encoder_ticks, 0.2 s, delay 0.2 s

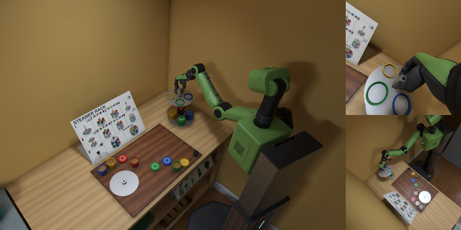R joints 58 -14 68 -89 -8, 701 1 277, -1 5 -100, 95 31 0, 16, tips 15 31 124, 23 62 125, 6 62 125, -10 43 56. Torso joints 719. Base. Camera -388 683 1259, 63 -37 -69, -47 -88 4
2702,1889,2818,1030,1958,16,15,31,124,23,62,125,6,62,125,-10,43,56,719,0,0,2048

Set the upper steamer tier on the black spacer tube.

2703,1886,2819,1029,1958,1,16,51,117,22,51,121,5,52,121,-10,42,56,719,0,0,2013
